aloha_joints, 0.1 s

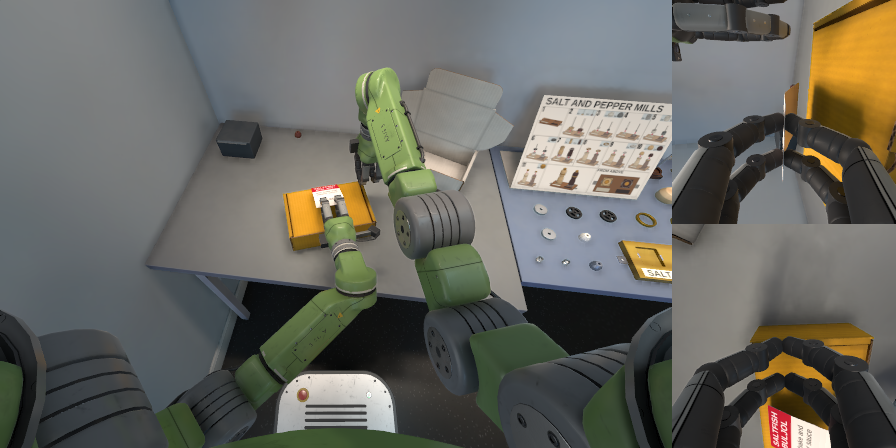R joints -11 33 53 16 135 127 -46, 639 -86 135, 0 0 -100, -98 -20 0, 0, tips 18 -7 146, 18 6 146, -18 7 146, -18 -6 146. L joints -47 -32 58 70 -53 -73 97, 542 13 141, 96 21 -21, -20 -4 -98, 0, tips 18 6 145, 18 -6 146, -18 -6 146, -18 6 145. Torso joints 691. Base. Head 0 57. Camera 103 0 724, 54 0 -84, 0 -100 0
[-0.823, -0.561, 1.010, 1.223, -0.923, -1.270, 1.689, 0.00, 0.018, 0.006, 0.145, 0.018, -0.006, 0.146, -0.018, -0.006, 0.146, -0.018, 0.006, 0.145, -0.197, 0.576, 0.925, 0.280, 2.351, 2.224, -0.800, 0.00, 0.018, -0.007, 0.146, 0.018, 0.006, 0.146, -0.018, 0.007, 0.146, -0.018, -0.006, 0.146, 0.691, 0.000, 0.000, 0.000, -0.002, 0.994]

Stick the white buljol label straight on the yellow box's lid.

[-0.821, -0.553, 0.998, 1.206, -0.904, -1.267, 1.695, 0.00, 0.018, -0.001, 0.142, 0.018, 0.009, 0.138, -0.018, 0.007, 0.139, -0.018, -0.005, 0.141, -0.236, 0.573, 0.911, 0.295, 2.352, 2.221, -0.761, 0.00, 0.018, -0.005, 0.144, 0.018, 0.002, 0.144, -0.018, 0.004, 0.144, -0.018, -0.003, 0.144, 0.691, 0.000, 0.000, 0.000, -0.001, 0.994]
